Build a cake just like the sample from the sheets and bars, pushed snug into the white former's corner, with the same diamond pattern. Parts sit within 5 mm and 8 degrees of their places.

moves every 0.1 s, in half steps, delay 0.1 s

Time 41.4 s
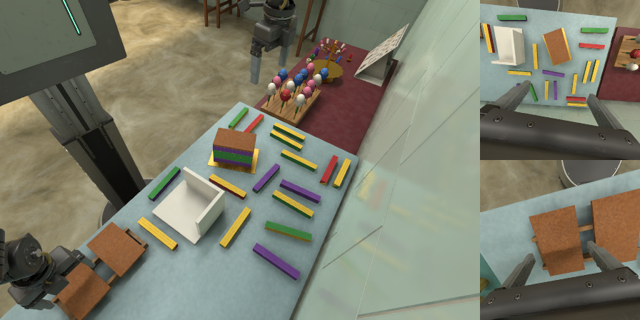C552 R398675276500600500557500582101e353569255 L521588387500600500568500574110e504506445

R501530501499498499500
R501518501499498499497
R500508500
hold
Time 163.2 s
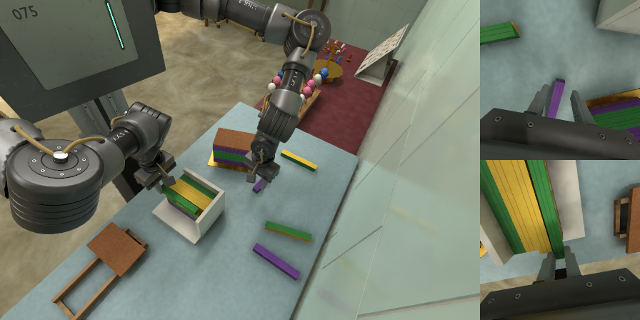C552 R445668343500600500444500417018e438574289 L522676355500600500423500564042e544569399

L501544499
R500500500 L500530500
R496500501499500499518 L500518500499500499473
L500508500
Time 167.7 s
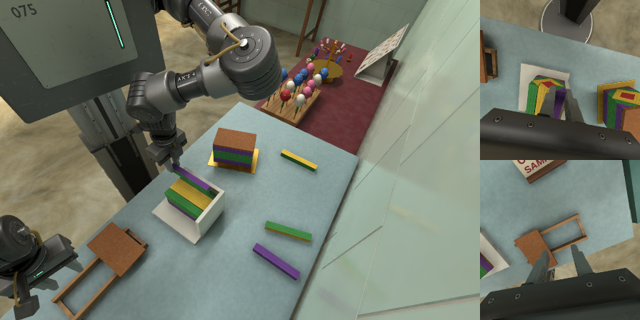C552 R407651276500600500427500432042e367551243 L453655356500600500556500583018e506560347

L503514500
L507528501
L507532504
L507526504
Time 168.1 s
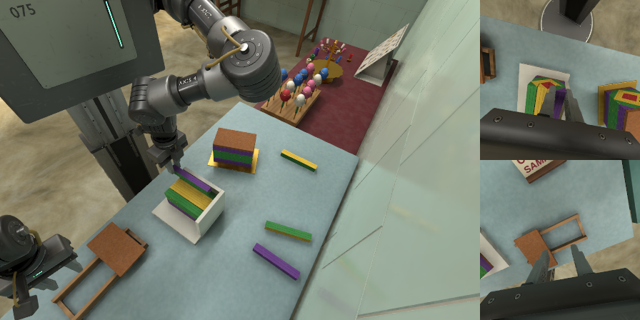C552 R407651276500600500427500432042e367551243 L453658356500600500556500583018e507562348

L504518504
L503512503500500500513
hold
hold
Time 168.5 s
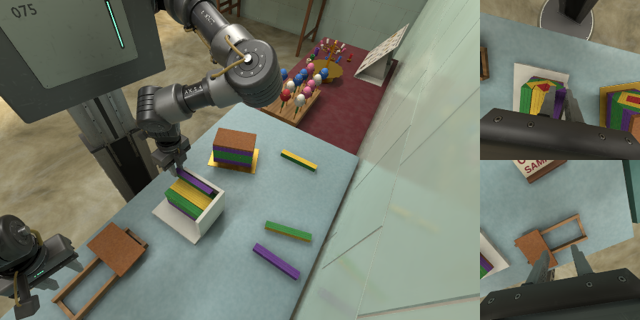C552 R407651276500600500427500432042e367551243 L454662356500600500556500583018e508567350

R500500500
L500498503
L496492504
L492480506
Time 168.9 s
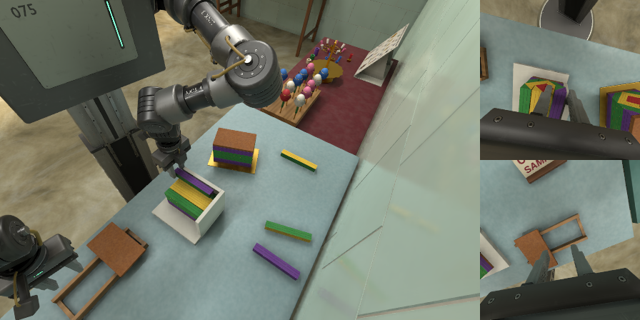C552 R407651276500600500427500432042e367551243 L454662357500600500556500583031e508567350

L492460506
L499442501500492500500
L529432487500462500500
L563432472500430500500
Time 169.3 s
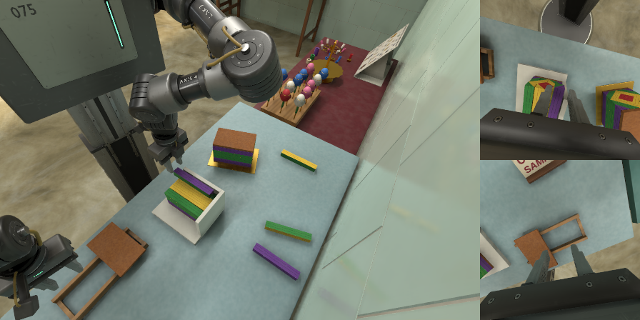C552 R407651276500600500427500432042e367551243 L453654358500600500555500584031e507560348

L584456465500410500500e578438564
L588486463500406500511e570466565
L584502462500404500500e561488561
L577508463500404500500e552500556
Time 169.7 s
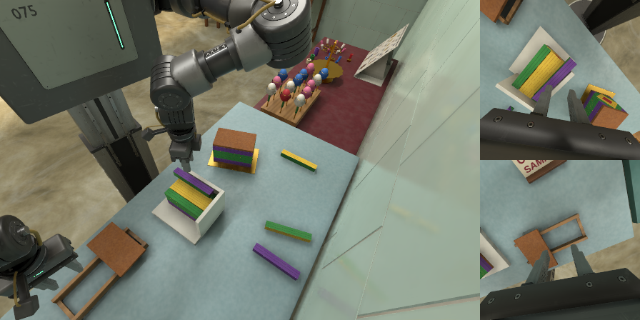C552 R407651276500600500427500432042e367551243 L468645351500600500498500600031e521547359

L573512465500404500500e542504549
L570512468500406500500
L570512468499404499500
L569510469499404499500
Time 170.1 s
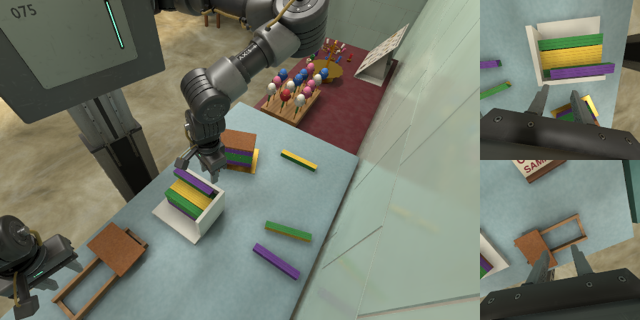C552 R407652276500600500427500432042e367551243 L484647343500600501433499575042e530548369

L566512469500406500500
L566512469500406500500
L567512468499406499500
L569512466499404499500
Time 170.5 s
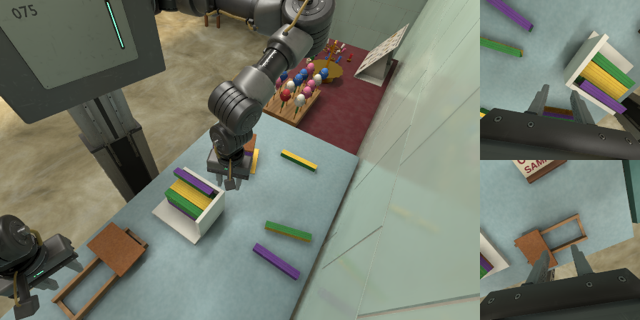C552 R407651276500600500427500432042e367551243 L499650336499600500401499513042e535552375

L574516466500404497500e503516506
L574520466501406499500
L577530463500404500500
L577542463499408499500
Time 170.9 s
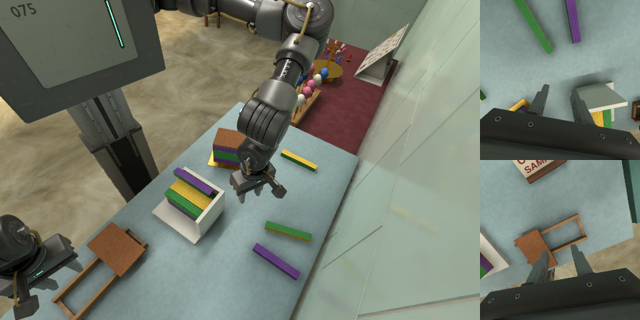C552 R407651276500600500427500432042e367550243 L514653328500600501416500445042e536556377

L570562468499416499500
L556576474499428499500
L531570485499458499500
L510554493499484499500
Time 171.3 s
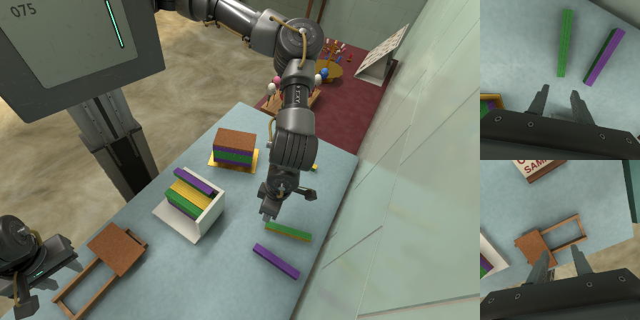C552 R407651276500600500427500432042e367551243 L529665321499600500464500407042e533567375

L500528500
hold
hold
hold
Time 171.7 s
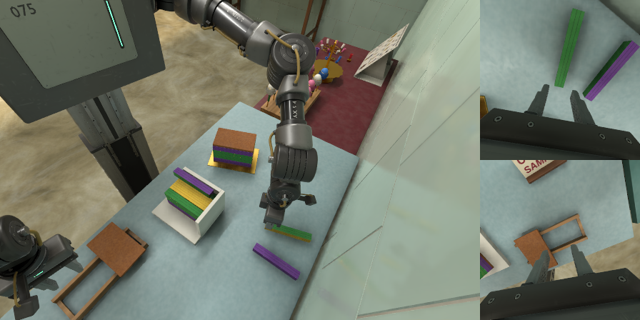C552 R407651276500600500427500432042e367551243 L530673321500600500471500404042e530573373

L500526500
L500550500501502499500
L499556501
L500542500
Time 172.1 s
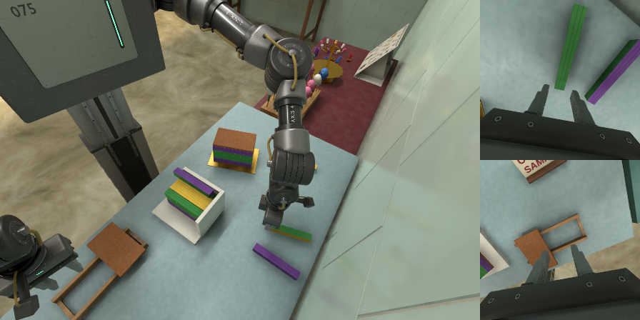C552 R407651276500600500427500432042e367551243 L530678321500600500470500404042e529576372

L499530501
L499518501497500500473
hold
L501502499500500500500
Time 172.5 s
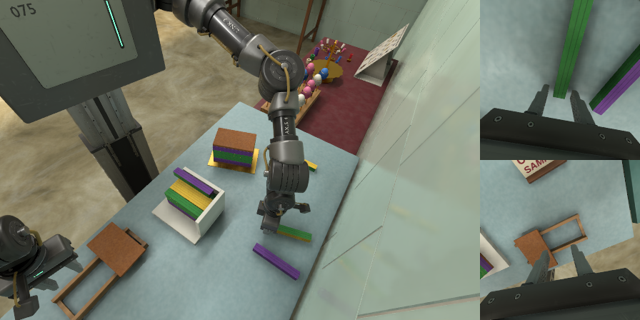C552 R407651276500600500427500432042e367551243 L530685321500600500470500405042e526581371

L501500499
hold
hold
L500496500
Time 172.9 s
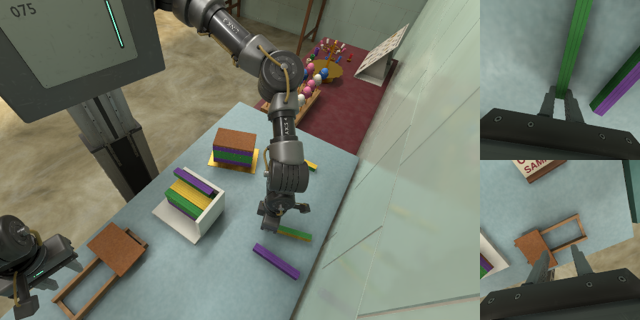C552 R407651276500600500427500432042e367551243 L530685321500600500470500405018e526581371

L500476500
L499452501
L494418503
L486392506500502500500e537424519
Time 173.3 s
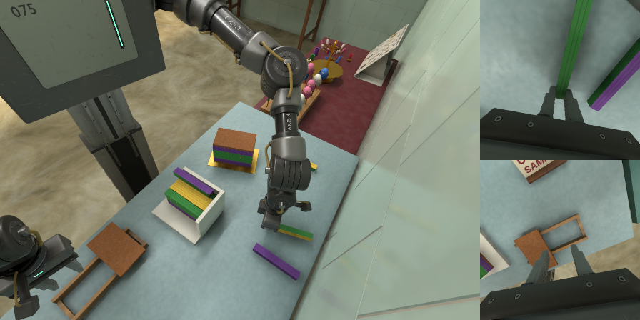C552 R407651276500600500427500432042e367551243 L530680321500600500470500405017e528578372

L468378510500506500500
L444384521501508501500
L417406528501510501500e516436515
L395432537501512501500e504440499
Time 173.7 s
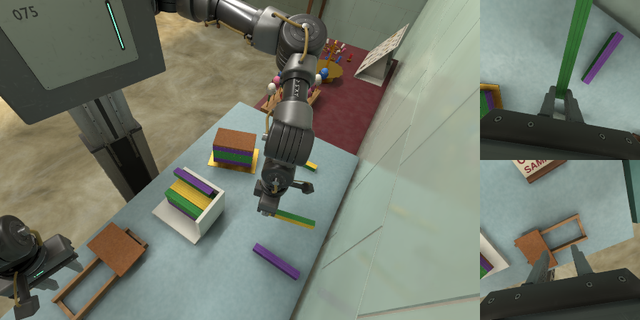C552 R407651276500600500427500432042e367551243 L523657323500600499467500406017e535562377

L381462543501512501500e493454482
L372482546503512500500e480466466
L369494546503514500500e471488452
L371498545501514501500e464498445
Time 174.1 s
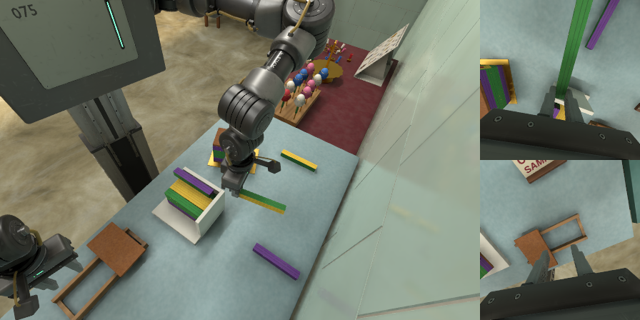C552 R407651276500600500427500432042e367551243 L499647332500600500459500409017e534552374

L368498545501514501500e448484430
L368500548501512501500e432486421
L369500549500512500500
L374504548500512500500
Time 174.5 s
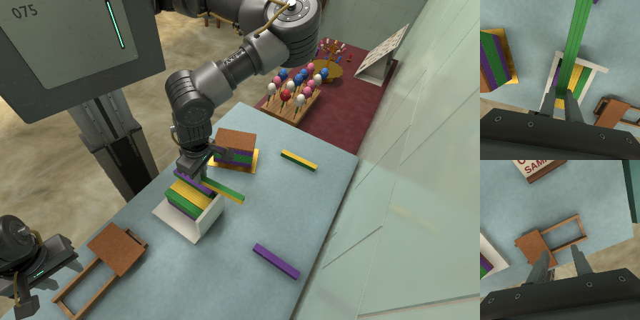C552 R407651276500600500427500432042e367551243 L472647342500600500450500413017e523550360

L381514546501510501500
L398526543501508501500
L438536532
L478538520
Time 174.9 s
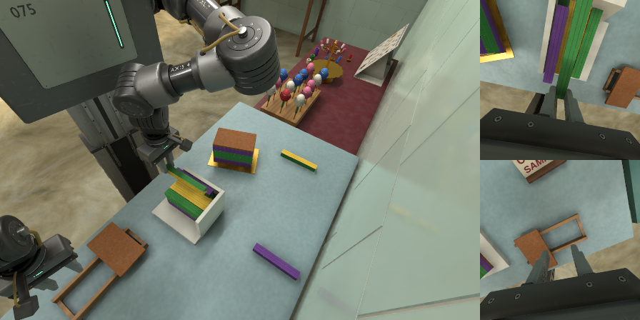C552 R407651276500600500427500432042e367551243 L448650352500600500444500417017e503557345

L499524510
hold
L501500501
L500500500
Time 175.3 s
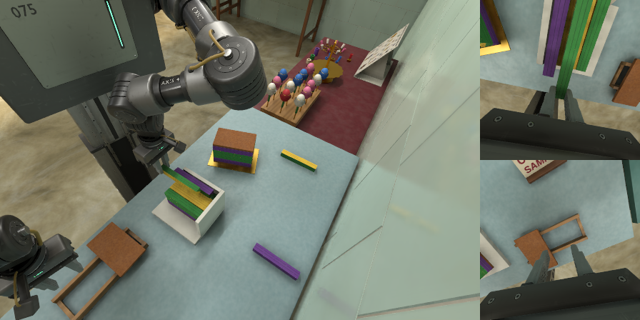C552 R407651276500600500427500432042e367551243 L445655354500600500444500417017e499563343

L500502500
L504514501
L507526504
L507530504e503524506
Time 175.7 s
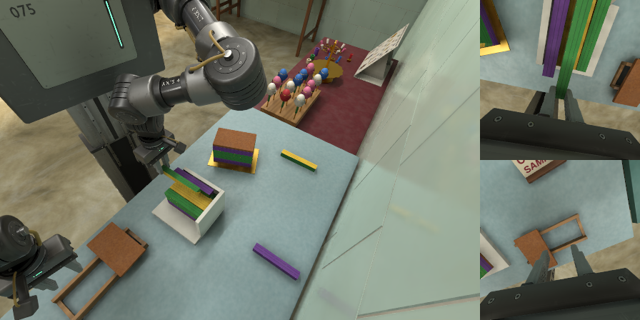C552 R407651276500600500427500432042e367551243 L445656354500600500444500417017e500564344

L507526504e504516504
L506520503e504512504
L507510498e507510507
L513504493e513504510
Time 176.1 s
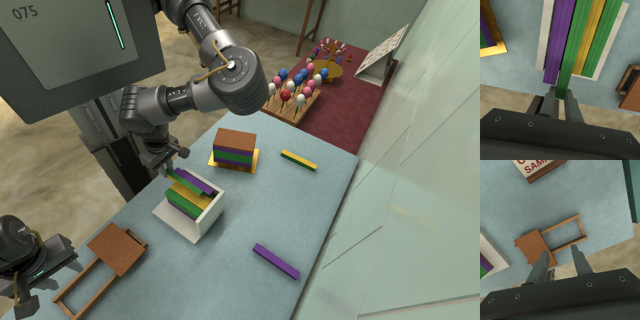C552 R407651276500600500427500432042e367551243 L447662355500600500444500417017e501568345

L520500488e520494511
L524500487
L524500487
L515500490
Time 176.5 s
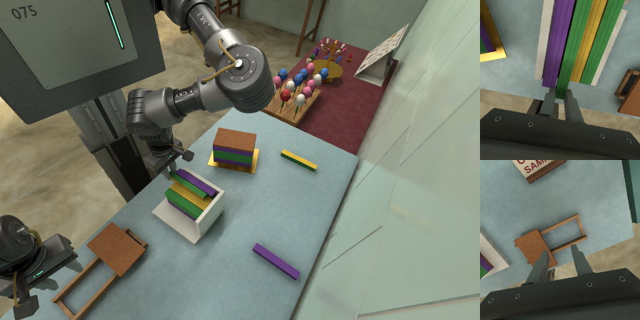C552 R407651276500600500427500432042e367551243 L450662353500600500444500417017e505568347

L508500494
L500500500
L497500503500500500513
hold
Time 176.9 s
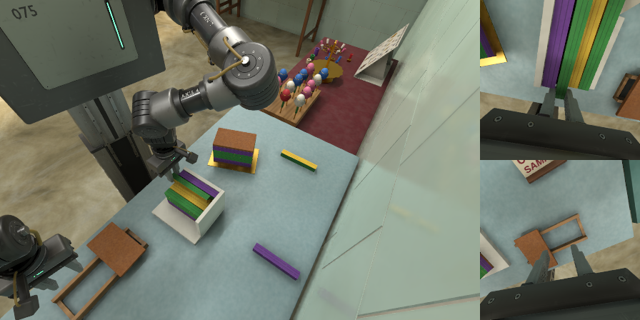C552 R407651276500600500427500432042e367551243 L452662352500600500444500417017e507567349

hold
hold
L497498500
L494492503
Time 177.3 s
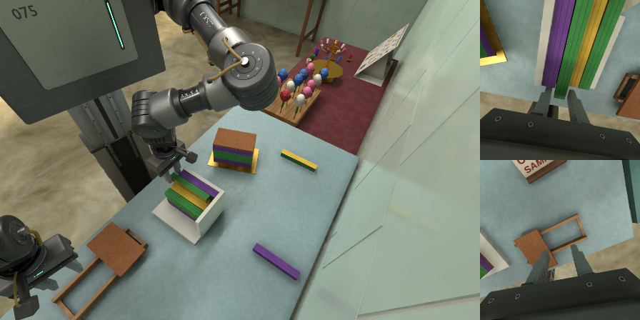C552 R407651276500600500427500432042e367551243 L452662352500600500444500417030e507568348

L492480506
L492460509
L500444508
L536434515
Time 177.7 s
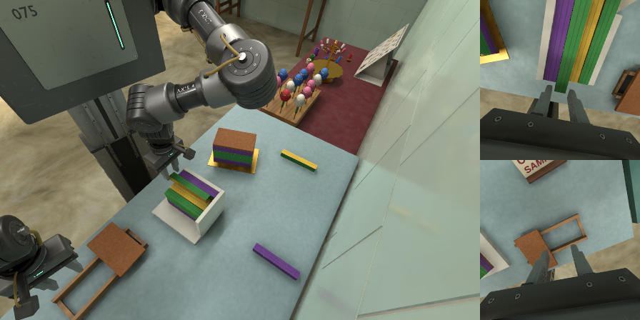C552 R407651276500600500427500432042e367551243 L450658353500600500444500417030e505564347

L575438526
L604466531500500500500
L621498530500500500511
L628520529e610504625
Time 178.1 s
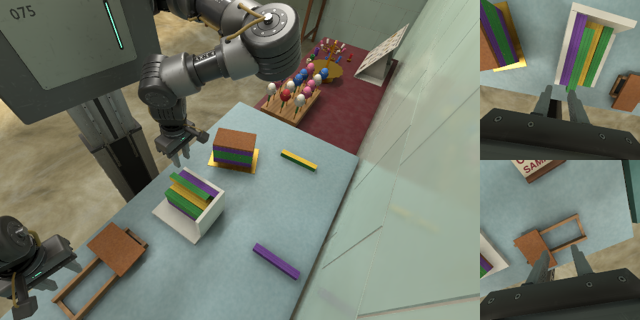C552 R407651276500600500427500432042e367551243 L463646357500600500444500417030e519552356

L624526527e594510633
L624528527e579510637
L622528526500498500500e565506635
L624528527
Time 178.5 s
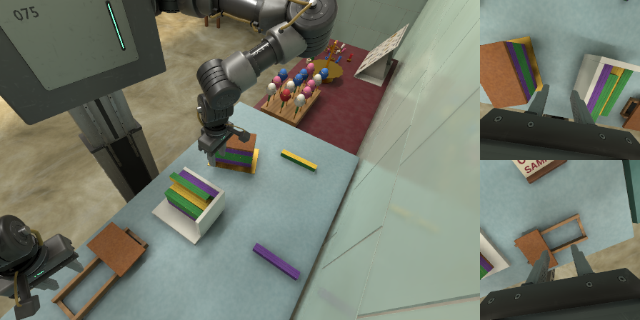C552 R407651276500600500427500432042e367551243 L490651362500600500444500417041e540554384

L624530527
L625528526
L622528526
L621528525499498499500
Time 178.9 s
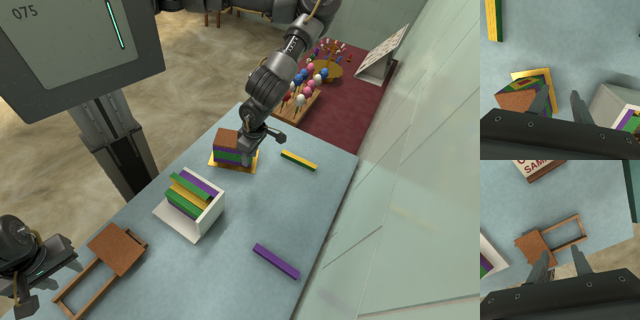C552 R407651276500600500427500432042e367551243 L517658368499600500445500417041e548556409

L622528526e505500555
L622526526
L624526525
L622528526e499524518
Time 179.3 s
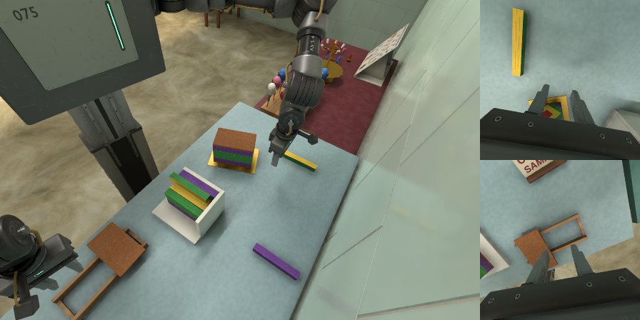C552 R407651276500600500427500432042e366551243 L543664373499600500445500416041e549557421

L622528526e499528504
L615528525e497524489
L605526521e497526475
L579516513500498497500
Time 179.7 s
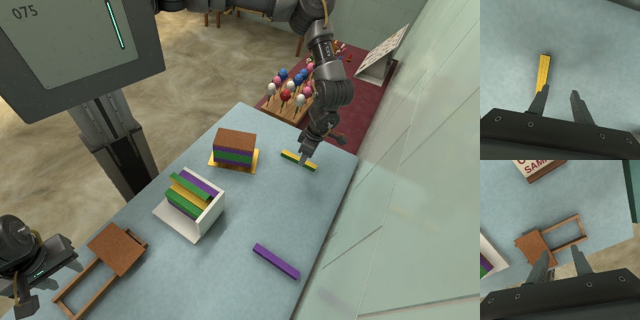C552 R407651276500600500427500432042e367551243 L569670378499600500445499416041e549562422

L552510509
L524504504
L507502501
hold
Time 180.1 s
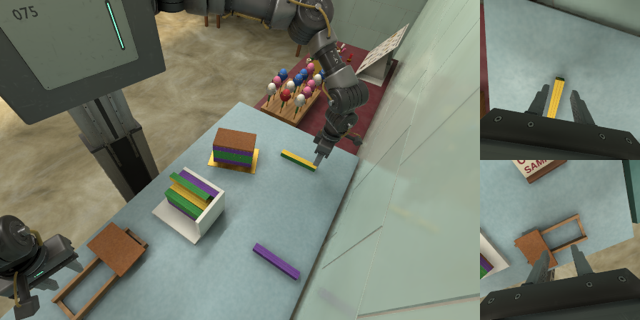C552 R407651276500600500427500432042e367551243 L581672381500600500446500416041e548565418

hold
L497528500
L499552501
L499556501
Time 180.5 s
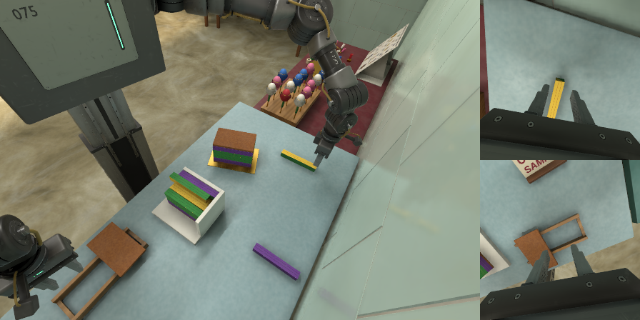C552 R407651276500600500427500432042e367551243 L581674381500600500446500416041e548567417

L500544500
L500530500
L500518500500500500474
hold
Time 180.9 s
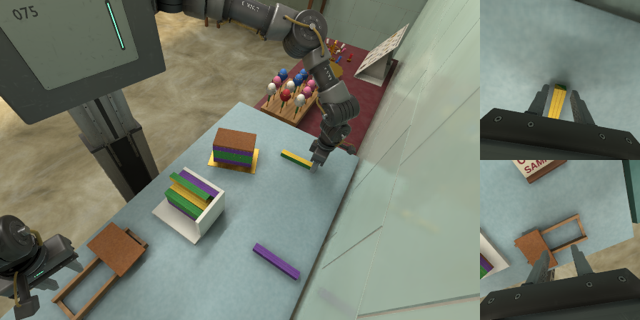C552 R407651276500600500427500432042e367551243 L581684381500600500446500416041e546574413

L499502501
hold
hold
hold
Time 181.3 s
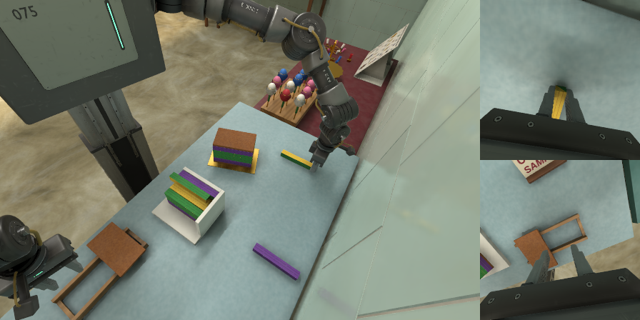C552 R407651276500600500427500432042e367551243 L581685381500600500446500416019e546575413

R503498503 L500496500
R514492514503500497500 L500476500
R529484531508500491500 L497450497
R550470554518500481500e504492501 L487418490497502503500
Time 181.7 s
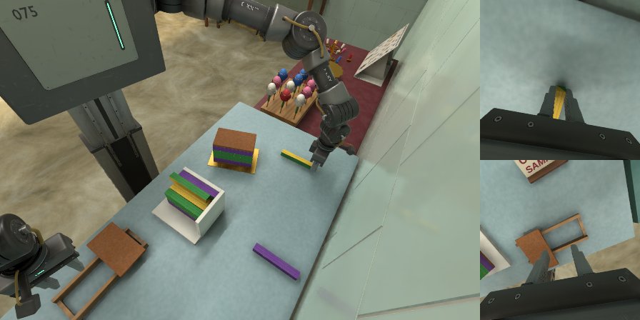C552 R408651277501600501427501432042e367551243 L581683381500600500446500416018e546573414

R572460575526500473500 L471394478494504506500
R585452590533500463500 L445394456490504510500
R589450595540500458500 L420412436486506514500
R592448595542500457500e476536499 L400438420485508516500
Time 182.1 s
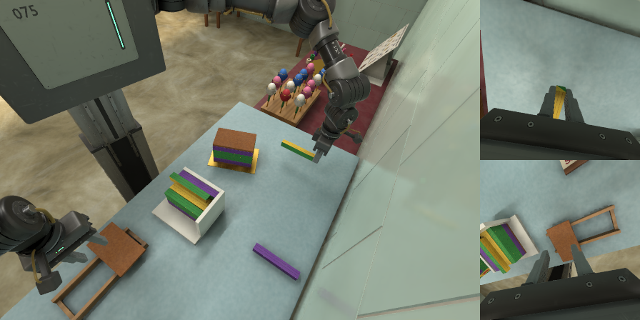C552 R423643291519597517430526434042e367551243 L575664376497600496444495417018e549560421

R594452593542500457500e490542502 L391462411485508519500
R591464590536500463500 L388480409482508522500
R585478582529502470500 L388486406479508522500e497510480
R563496561518502481500 L385486406478508520500e498512473
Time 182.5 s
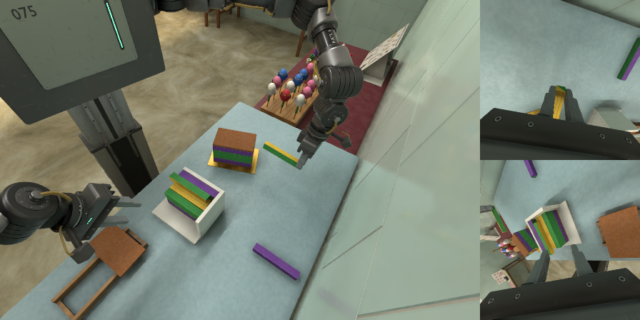C552 R442634311545579542442561446042e366559243 L553654359484598485441478422018e549557421

R537510539510500490500 L384484407476510522500e497518472
R516512518 L384484407476510522500e495526468
L382486409476508519500e494532463
L382484406476508519500e491534458
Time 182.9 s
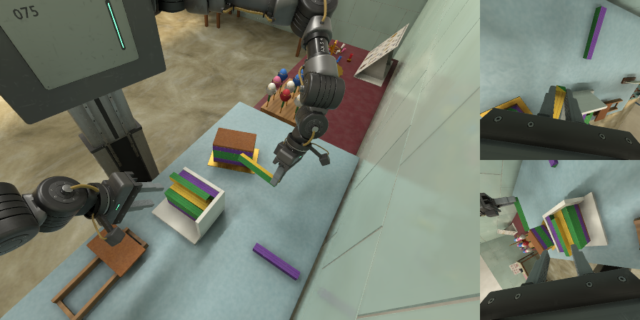C552 R451634320551571549448571452042e372567245 L529652340469591471441458431018e549561415

L385484409476508519500e488536455
L388484409478506517500e485536449
L388484409479506516500
L390484413482506513500
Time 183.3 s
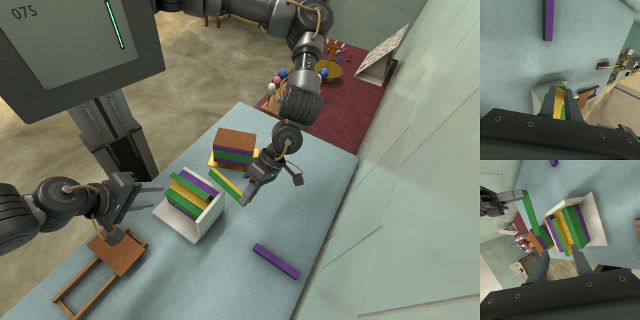C552 R451635320552571549448571452042e372567245 L505648321457580459444441442018e546567406

L400486420485504510500
L423490439489502509500
R500500500 L447492457
L474496481497500503500
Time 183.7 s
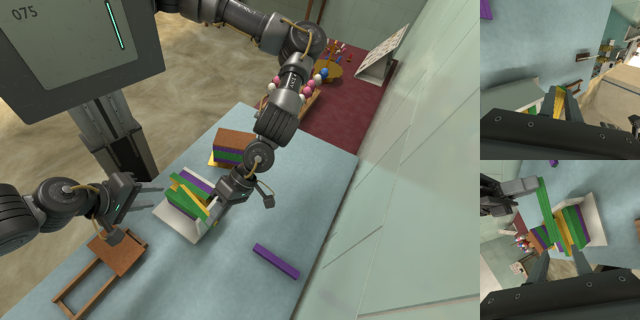C552 R451635320552571549448571452042e372567245 L486646306450573453447431450018e541574393

hold
hold
hold
R513522515
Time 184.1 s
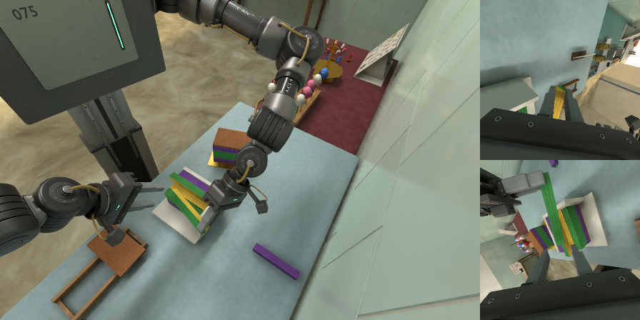C552 R451635320552571549448571452042e372567245 L481645302448571452448430452018e539576391

R527542529
R532546533 L500500500
R527536526
R519524518499502499500
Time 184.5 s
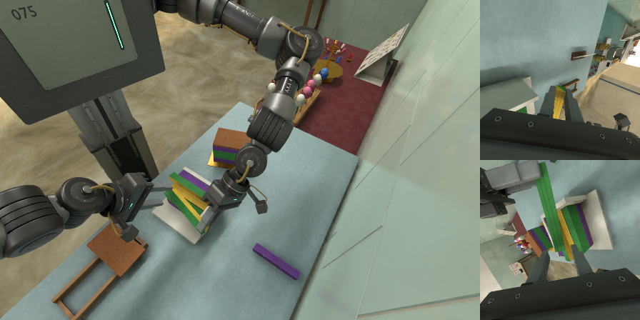C552 R456641324551571549448571452042e378574247 L481645302448571452448430452018e539576391

R509514511499502499473
R503506503
hold
hold
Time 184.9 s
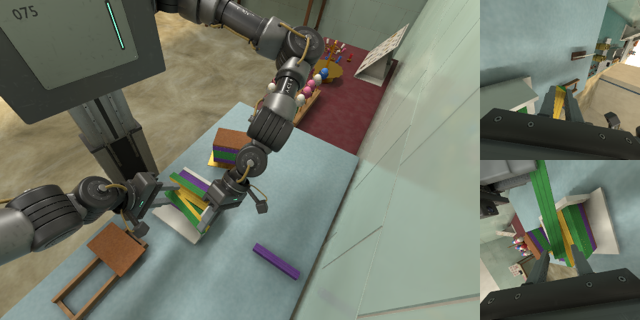C552 R459645327552571548448571452041e382578249 L481645302448571452448429452018e539576391

hold
hold
L500498500500500500521
hold
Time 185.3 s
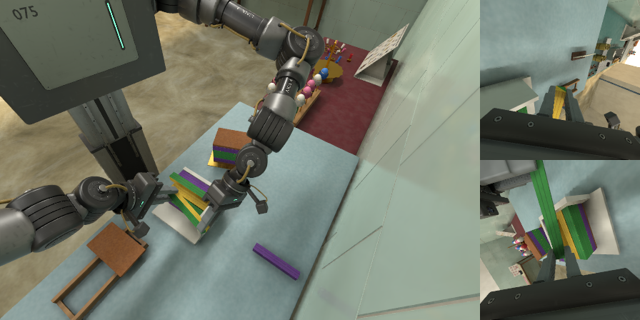C552 R459645327552571548448571452018e382578249 L481645302448571452448429452019e539576391

hold
hold
L503498503
L512484511
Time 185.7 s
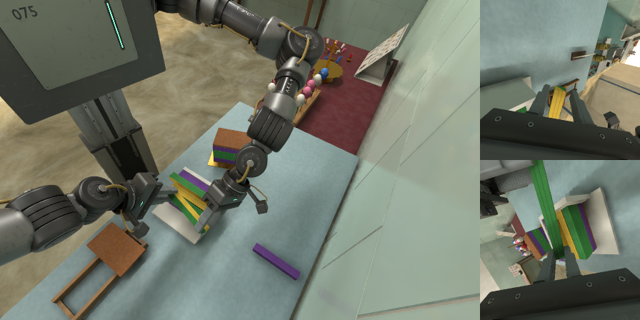C552 R459645327552571548448571452017e382578249 L481645302448571452448429452040e539575391

R499500504 L523468522
R489500517492498506500 L527460529
R477502533482494513500 L533464529501500499500
R465504544469490523500 L545498513511498491500e506468500
